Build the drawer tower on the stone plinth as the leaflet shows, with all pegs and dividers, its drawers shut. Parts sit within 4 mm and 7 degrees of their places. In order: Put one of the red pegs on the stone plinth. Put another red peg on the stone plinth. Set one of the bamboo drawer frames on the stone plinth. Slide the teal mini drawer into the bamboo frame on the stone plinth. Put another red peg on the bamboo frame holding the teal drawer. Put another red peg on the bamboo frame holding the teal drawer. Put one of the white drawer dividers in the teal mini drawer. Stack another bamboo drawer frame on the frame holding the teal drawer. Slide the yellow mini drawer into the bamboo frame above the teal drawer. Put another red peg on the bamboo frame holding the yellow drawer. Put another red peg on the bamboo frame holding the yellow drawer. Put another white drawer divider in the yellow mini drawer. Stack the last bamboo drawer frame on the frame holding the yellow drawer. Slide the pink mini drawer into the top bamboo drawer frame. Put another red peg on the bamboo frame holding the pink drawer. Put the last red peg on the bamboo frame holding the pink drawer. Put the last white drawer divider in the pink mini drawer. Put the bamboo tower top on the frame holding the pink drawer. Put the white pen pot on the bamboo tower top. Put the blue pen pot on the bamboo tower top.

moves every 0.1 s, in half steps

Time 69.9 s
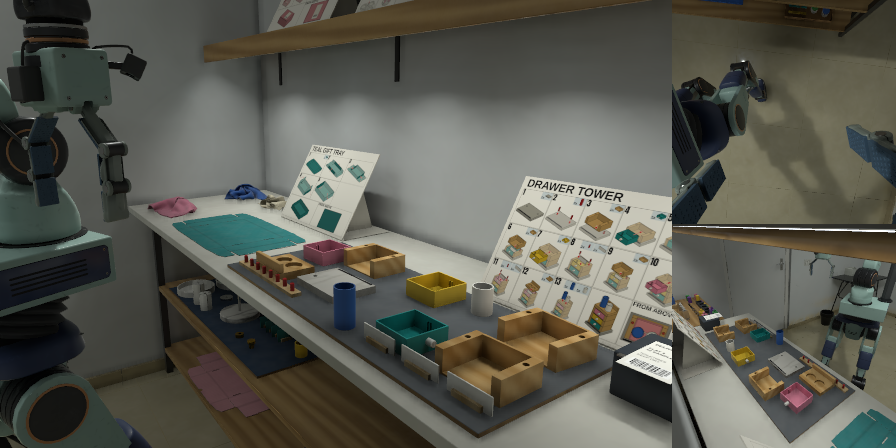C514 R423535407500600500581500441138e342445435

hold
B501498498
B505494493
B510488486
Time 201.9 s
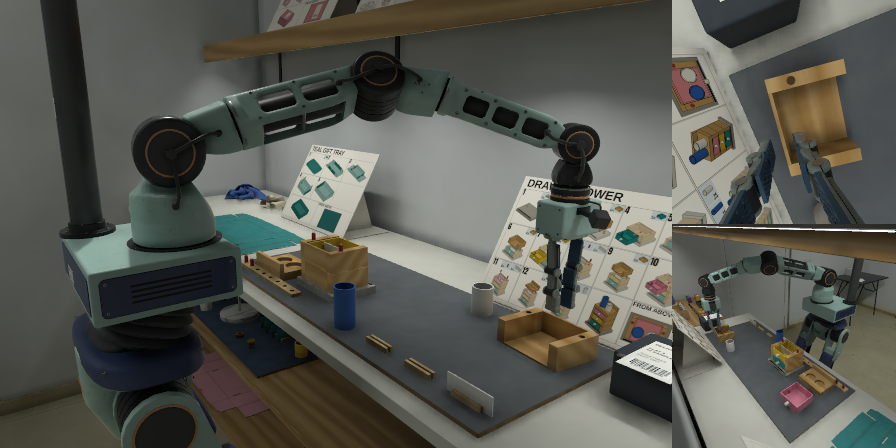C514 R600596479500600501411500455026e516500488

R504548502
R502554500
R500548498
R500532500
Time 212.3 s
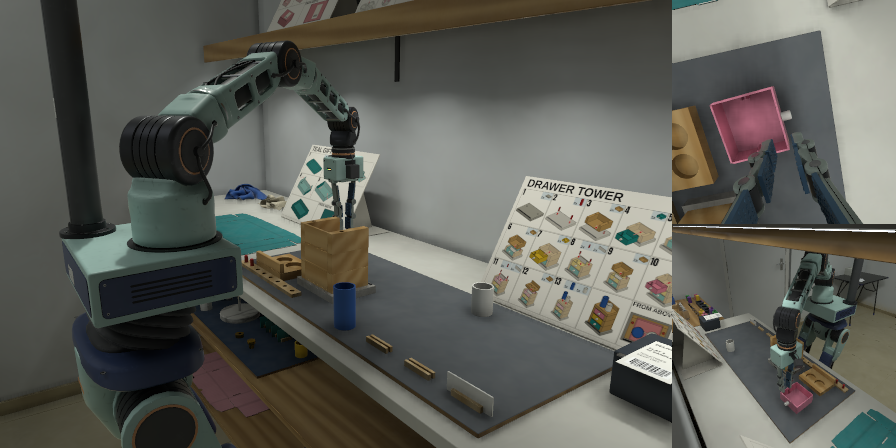C514 R504592610499600499581502559022e469488537

R500544504
R500520500
hold
hold
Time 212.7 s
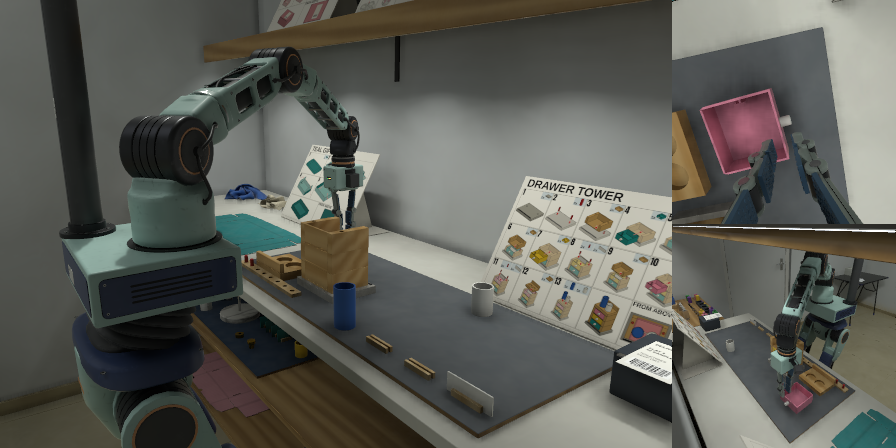C514 R504596611500600500581501559022e469491538

R500512498
R500528498
R500542498
R502546498
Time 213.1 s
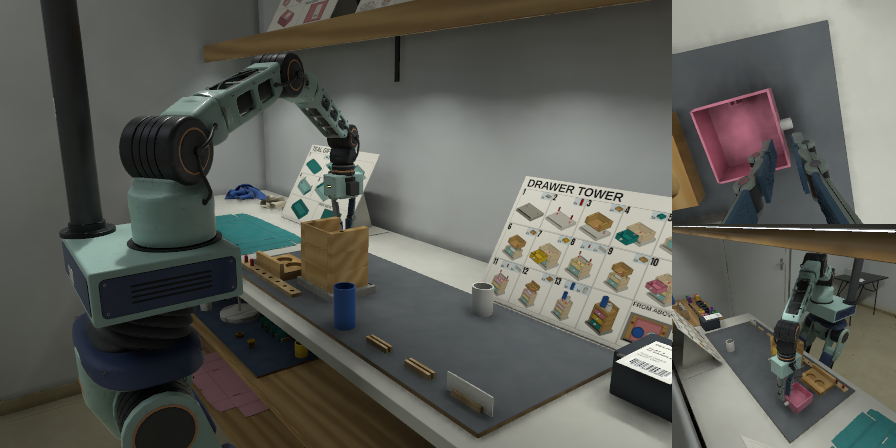C514 R504603610500600500581501559022e470493539

R500540498e495520509
R500528500
hold
R502504500
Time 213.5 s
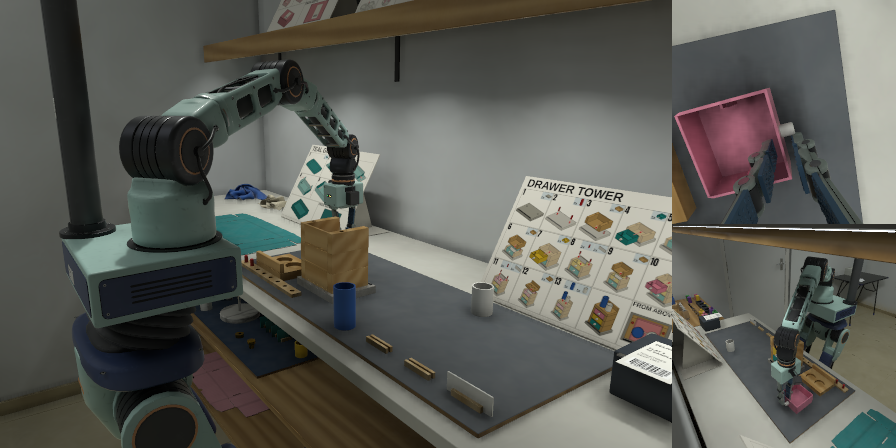C514 R504608610500600500581501559022e469497541

hold
hold
R500500500500500500478
hold
hold
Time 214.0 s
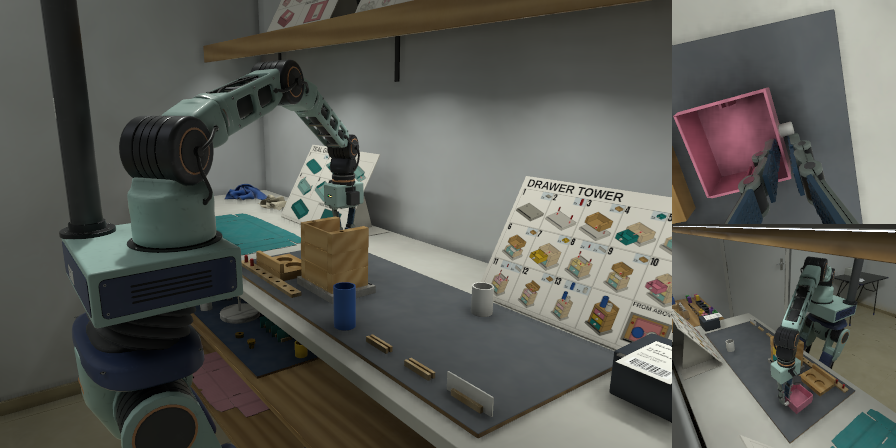C514 R504608610500600500581500559008e469497541

hold
hold
hold
hold
hold
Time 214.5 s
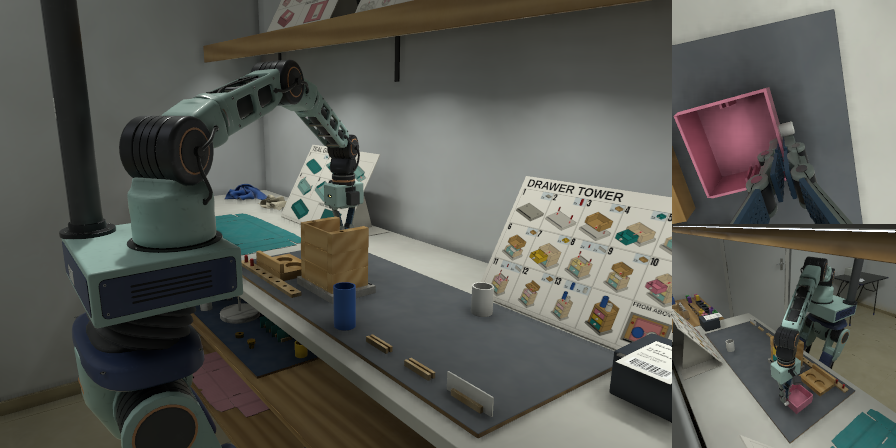C514 R504608610500600500581500559002e469497541

R500478500
R504456500
R516430494
R533416489500500500500
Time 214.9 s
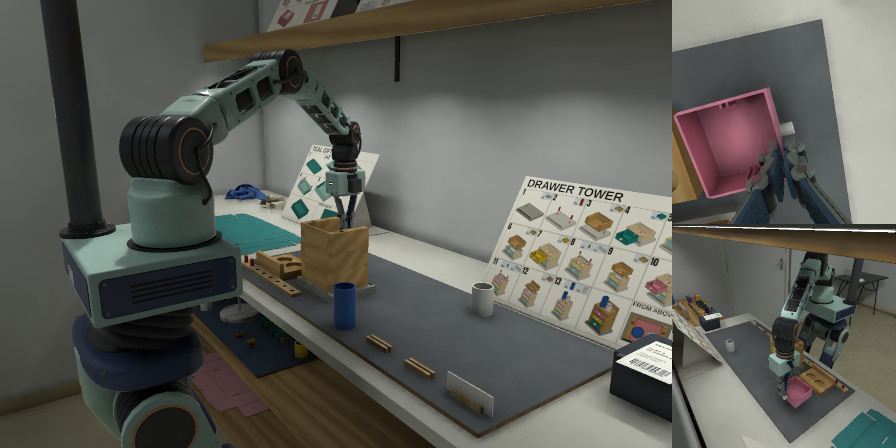C514 R507597609500600500581500559002e469492539

R552412479500502500500
R567422469
R574436458498502500500
R575444446498504500500
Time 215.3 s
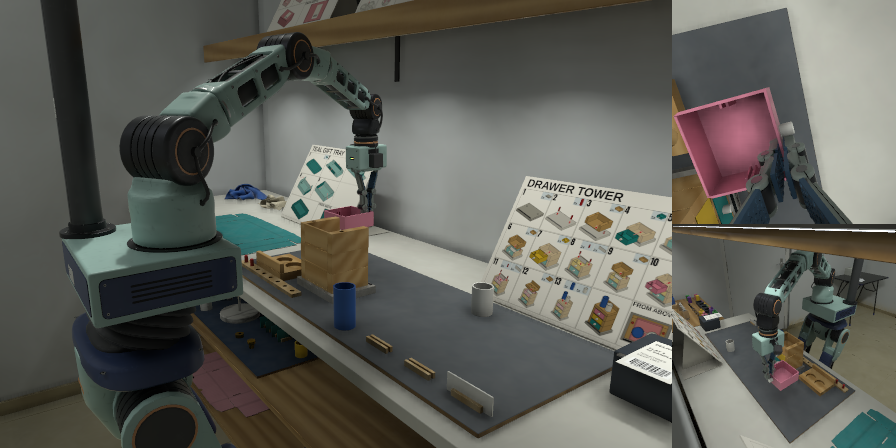C514 R522581602500600500582500557002e475485533

R569454431500504500500
R556460418500504500500
R539464408
R524468399498502500500
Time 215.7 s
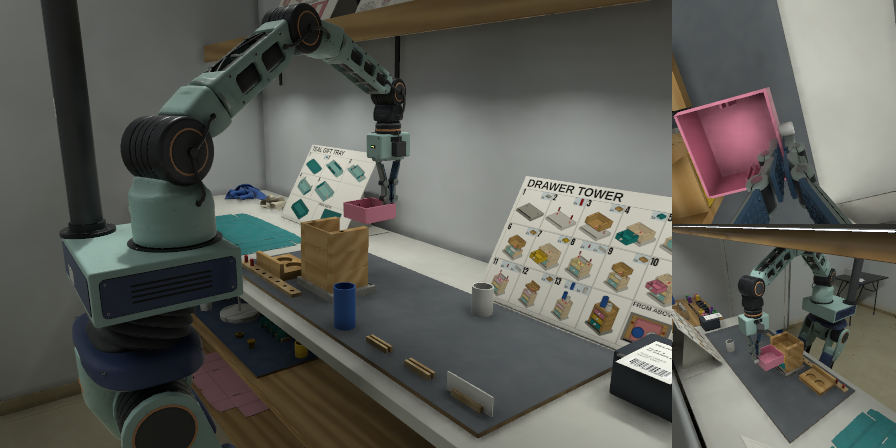C514 R533572583500600501583499555002e479473522

R508476401498504500500
R497486410
R492502439
R495514468
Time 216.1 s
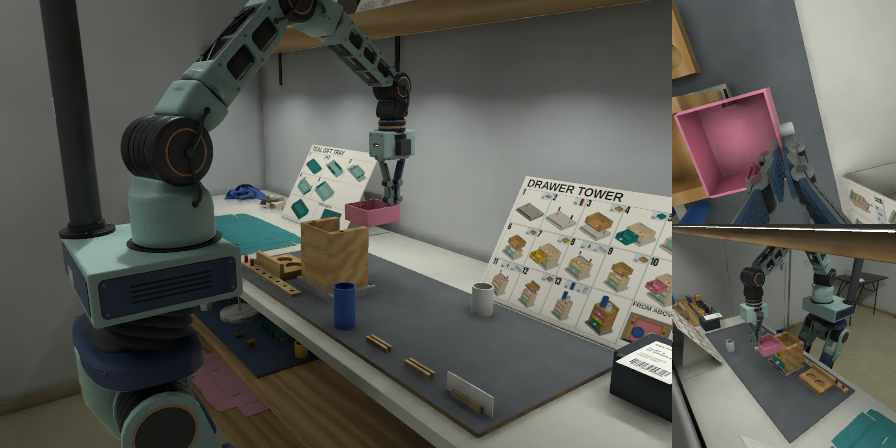C514 R532571567501600500584499554002e477461511

R499518490
R500516496
hold
hold
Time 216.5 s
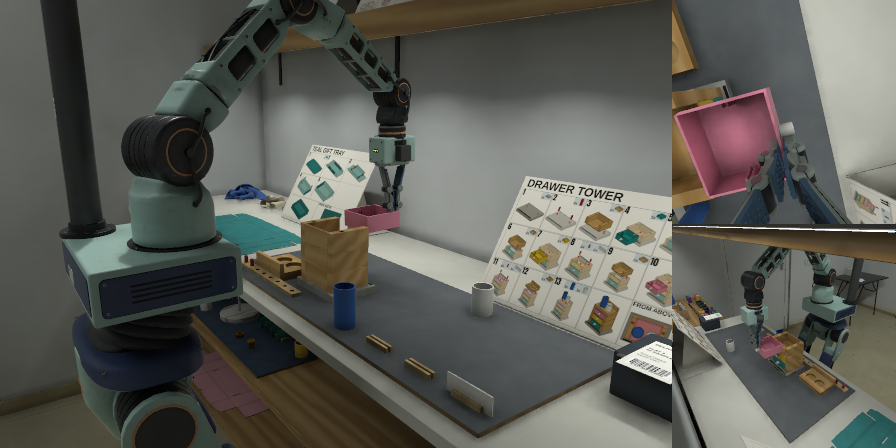C514 R532573566500600500584500554002e477461511

hold
hold
R498514504
R497528506e501512514
R492526501500500502500e499508512
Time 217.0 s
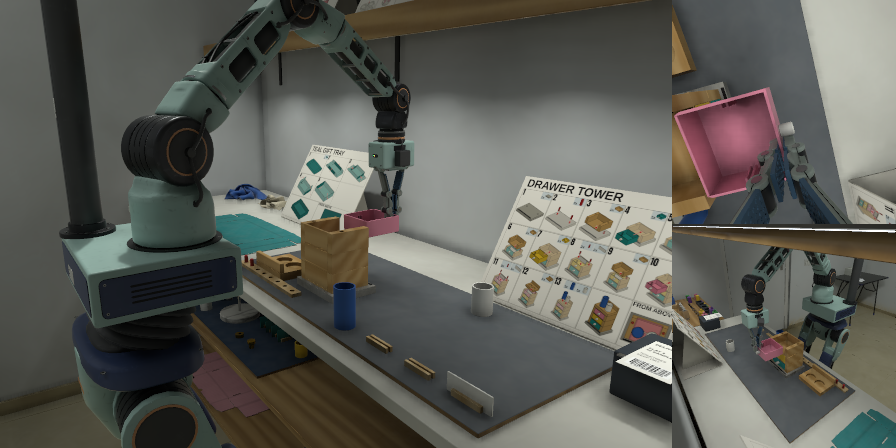C514 R532577567500600500584500554002e478463513

R487514495
R485506489
R481502488
R476500486
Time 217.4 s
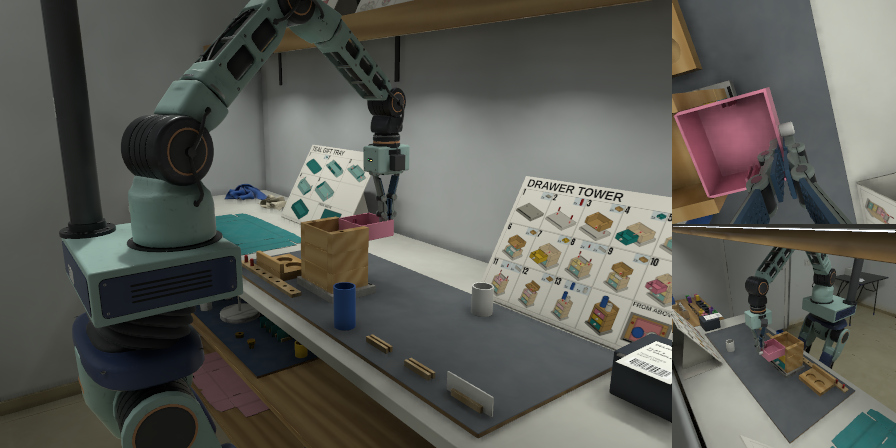C514 R528579564500600500584500554002e476461512

R472500483
R464498478
R457498472
R455500470
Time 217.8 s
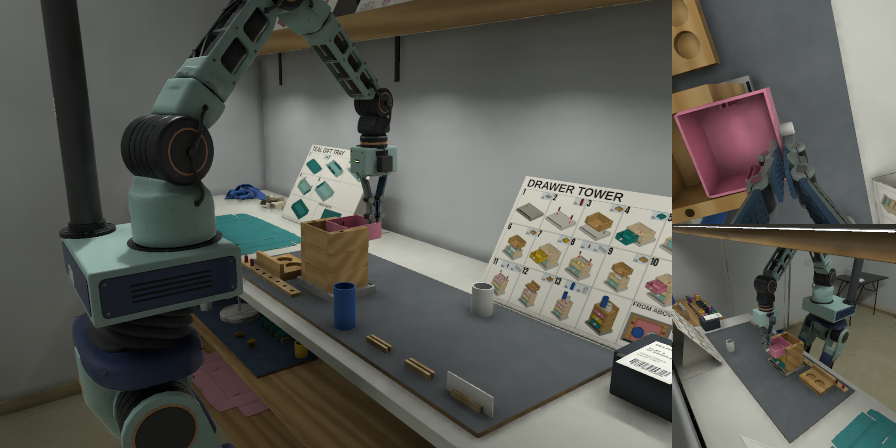C514 R520579559500600500584500554002e472456509

R455500472
R459500476
R466500479
R474502485
